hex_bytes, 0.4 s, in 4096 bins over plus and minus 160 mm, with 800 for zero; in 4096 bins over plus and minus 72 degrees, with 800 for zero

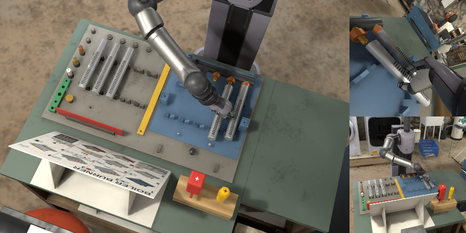R 190 1288 558, 0 100 0, 94 0 -33, 22, tips 13 21 104, 20 55 105, 5 55 105, -8 36 47. Base. Camera 1344, 2 92 39, 100 -3 0

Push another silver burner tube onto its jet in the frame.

89A7F9855800800800EA9800800800800800800800800800800800800800800800
